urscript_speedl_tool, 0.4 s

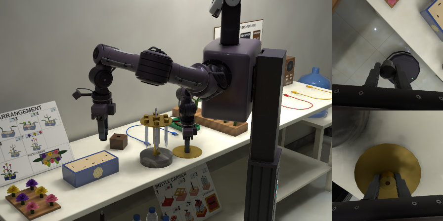R 106 948 2032, 0 100 0, -2 0 100, 31. L -220 638 1491, 0 100 0, 15 0 99, 31. Base. Camera 967, 0 35 94, 100 0 0

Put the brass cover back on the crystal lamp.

speedl(in_tool([0.001, 0.002, -0.142, 0.00, 0.00, 0.00]), a=5) # right
rq_move(204) # right
speedl(in_tool([0.000, 0.000, 0.000, 0.00, 0.00, 0.00]), a=5) # left
rq_move(207) # left
set_base([0.000, 0.000, 0.000])
